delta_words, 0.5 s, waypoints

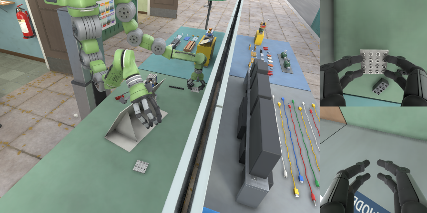R -4 488 539, 45 67 -59, 36 47 81, 16, tips 18 -16 147, 18 16 147, -18 16 146, -18 -16 146. L 314 828 1318, 1 100 0, -99 1 13, 46, tips 19 32 135, 18 -30 132, -18 -31 132, -18 33 133. Base. Camera 880, 3 61 79, 100 -5 0

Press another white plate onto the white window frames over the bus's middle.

R left 1 tipaway 0 open 1t500500500i500500500m500501500r500500500 L up 14 tipaway 0 close 16t500490497i500515494m500517494r500482493 B501500500
